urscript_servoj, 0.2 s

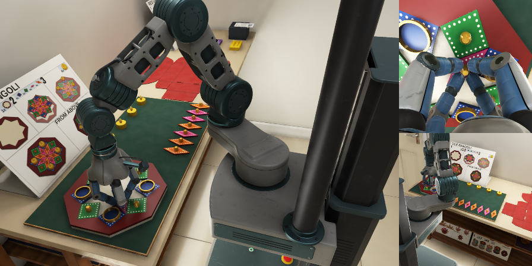R joints 40 -91 21 113 0 46 4, 413 171 42, 0 0 -100, 69 72 0, 14, tips 0 -18 157, 17 0 157, 0 15 157, -16 0 157. Torso joints 533. Base. Camera 7 636 665, 27 -76 -59, -95 -31 -4
servoj([0.6988, -1.5859, 0.3692, 1.9705, 0.0004, 0.8068, 0.0759])
rq_move(233)
set_thumb([0.000, -0.018, 0.157])
set_index([0.017, 0.000, 0.157])
set_middle([0.000, 0.015, 0.157])
set_ring([-0.016, 0.000, 0.157])
set_torso([0.533])
set_base([0.000, 0.000, 0.0000])

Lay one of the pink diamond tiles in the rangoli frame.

servoj([0.7007, -1.5839, 0.3446, 1.9700, 0.0005, 0.8318, 0.0632])
rq_move(231)
set_middle([0.000, 0.016, 0.157])
set_base([0.000, 0.000, -0.0002])
